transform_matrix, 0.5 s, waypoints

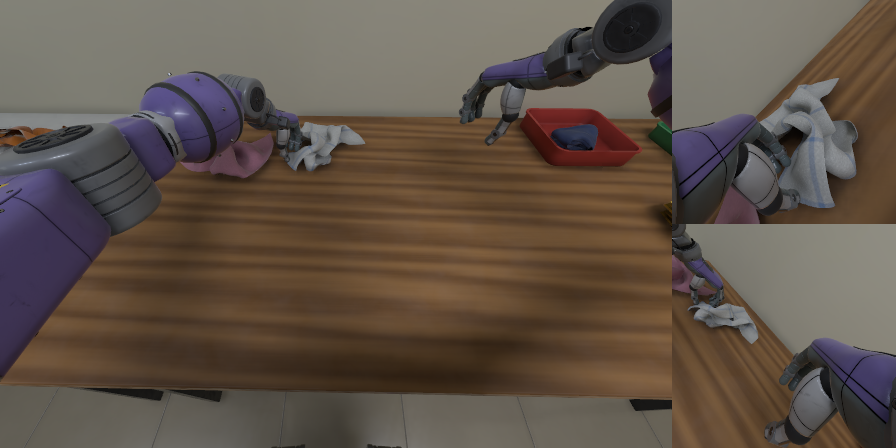R 618 -261 174, 8 3 -100, 93 37 8, 50, tips 15 14 125, 21 79 126, 4 80 125, -12 81 122. L 756 118 19, 4 -1 -100, -93 37 -4, 30, tips 15 -24 125, 21 -69 125, 4 -69 125, -13 -70 122. Base. Head 0 52. Camera 185 0 436, 62 0 -78, 0 -100 0
right matrix: -0.369 0.926 0.079 0.618 0.929 0.368 0.028 -0.261 -0.003 0.084 -0.996 0.174; gripper: 0.050; thumb: 0.015 0.014 0.125; index: 0.021 0.079 0.126; middle: 0.004 0.080 0.125; ring: -0.012 0.081 0.122
left matrix: -0.368 -0.929 0.035 0.756 -0.930 0.368 -0.010 0.118 -0.004 -0.036 -0.999 0.019; gripper: 0.030; thumb: 0.015 -0.024 0.125; index: 0.021 -0.069 0.125; middle: 0.004 -0.069 0.125; ring: -0.013 -0.070 0.122
base: 0.000 0.000 0.000
head: 0.000 0.902

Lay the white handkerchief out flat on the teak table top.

right ring: -0.012 0.080 0.122
left matrix: -0.368 -0.929 0.035 0.756 -0.930 0.368 -0.010 0.118 -0.004 -0.036 -0.999 0.009; ring: -0.013 -0.071 0.122
head: -0.002 0.902
